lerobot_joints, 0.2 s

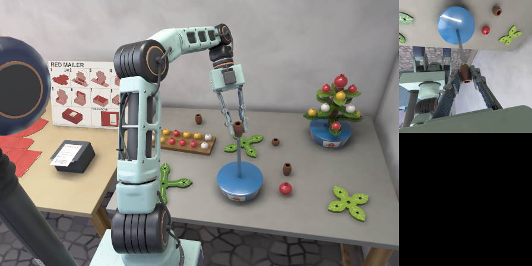R joints -9 35 -28 78 -11 100 -42, 422 -166 278, -58 -27 -77, 41 -91 1, 28. Torso joints 287. Base. Camera -312 -261 890, 73 22 -64, 20 -97 -10
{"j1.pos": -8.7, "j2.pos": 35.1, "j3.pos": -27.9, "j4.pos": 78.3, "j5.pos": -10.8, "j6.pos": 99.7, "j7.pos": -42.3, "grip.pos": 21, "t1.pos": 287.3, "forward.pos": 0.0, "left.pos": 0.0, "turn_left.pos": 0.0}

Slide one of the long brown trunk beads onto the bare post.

{"j1.pos": -8.6, "j2.pos": 35.7, "j3.pos": -27.6, "j4.pos": 79.5, "j5.pos": -10.5, "j6.pos": 98.1, "j7.pos": -41.8, "grip.pos": 16, "t1.pos": 287.3, "forward.pos": -0.2, "left.pos": -0.1, "turn_left.pos": 0.0}
